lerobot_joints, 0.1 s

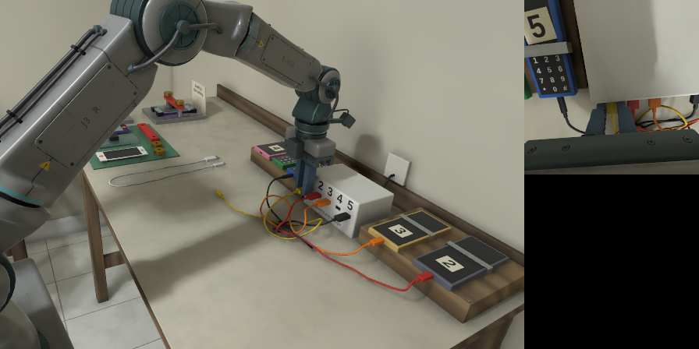R joints -5 41 -1 74 0 65 12, 668 50 874, 0 0 -100, -13 -99 0, 15. Torso joints 401. Base. Camera 92 -486 1278, 58 68 -44, 78 -62 8
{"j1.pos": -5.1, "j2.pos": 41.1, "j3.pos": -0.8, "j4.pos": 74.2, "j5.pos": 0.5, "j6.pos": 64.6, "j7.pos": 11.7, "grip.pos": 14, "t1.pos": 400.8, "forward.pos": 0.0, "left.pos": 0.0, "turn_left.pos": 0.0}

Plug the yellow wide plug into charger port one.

{"j1.pos": -5.0, "j2.pos": 42.2, "j3.pos": -0.8, "j4.pos": 72.3, "j5.pos": 0.4, "j6.pos": 64.8, "j7.pos": 11.5, "grip.pos": 0, "t1.pos": 400.8, "forward.pos": 0.0, "left.pos": 0.0, "turn_left.pos": 0.0}
